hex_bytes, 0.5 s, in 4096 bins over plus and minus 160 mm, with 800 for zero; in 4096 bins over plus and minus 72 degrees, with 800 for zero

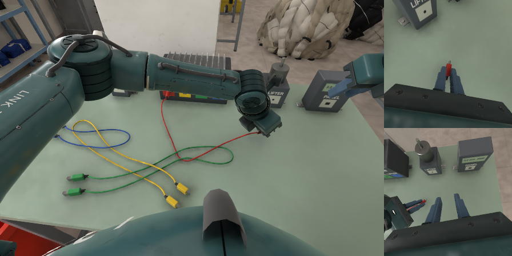R 350 265 350, -1 86 51, 100 0 2, 30. L 207 408 362, 43 87 25, 50 0 -87, 11. Base. Head 7 48. Camera 1274, 0 74 67, 100 0 0

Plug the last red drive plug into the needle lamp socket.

800800800800800800B905CD46A4138A58036D1FFF800800800800800
